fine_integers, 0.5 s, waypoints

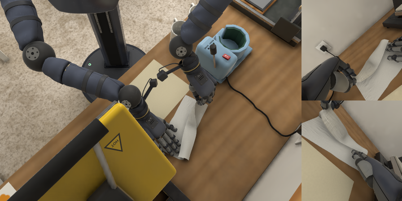R 561 250 -12, 10 -6 -99, 63 77 2, 30, tips 56 104 74, 26 144 97, 4 153 102, -18 145 97, -40 123 85. L 463 410 73, 10 11 -99, -74 -65 -14, 0, tips 15 -42 123, 21 -55 125, 4 -51 124, -12 -49 122, -28 -52 109. Camera 760 238 859, -36 0 -93, 2 100 -1
56113,24983,-1200,10180,28473,-339,2993,5555,10361,7410,2645,14374,9656,427,15334,10205,-1753,14466,9732,-3992,12282,8524,46258,41047,7251,-27385,12346,-655,0,1518,-4191,12296,2115,-5470,12510,424,-5144,12427,-1234,-4909,12186,-2775,-5156,10946

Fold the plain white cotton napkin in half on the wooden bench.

56121,25016,-1283,10180,28483,-368,2934,5591,10362,7469,2647,14366,9666,443,15268,10214,-1743,14488,9716,-3996,12276,8532,46228,39603,7156,-27121,12315,-1480,0,1635,-4844,12090,2061,-4870,12299,424,-5125,12424,-1235,-4899,12186,-2766,-5152,10947
